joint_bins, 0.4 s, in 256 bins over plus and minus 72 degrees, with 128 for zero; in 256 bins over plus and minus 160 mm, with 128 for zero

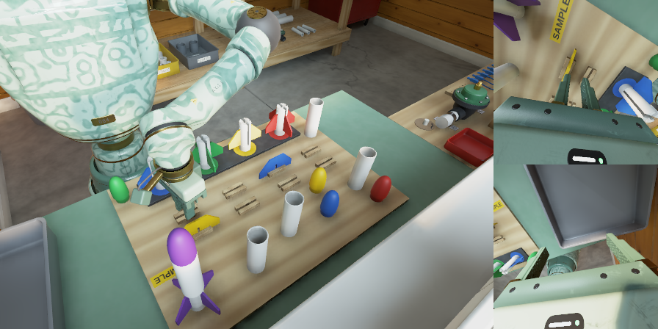R joints 115 51 -101 106 -114 108 -161, 478 -254 249, 0 0 -100, 0 -100 0, 110. L joints 94 26 -101 88 114 -92 21, 514 115 100, -1 0 -100, -94 -34 1, 21. Torso joints 305. Base. Camera 910 68 620, -63 30 -71, 43 90 1

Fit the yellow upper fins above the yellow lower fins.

128 128 128 128 128 128 128 255 124 121 131 115 128 126 107 49 128 128 128 128
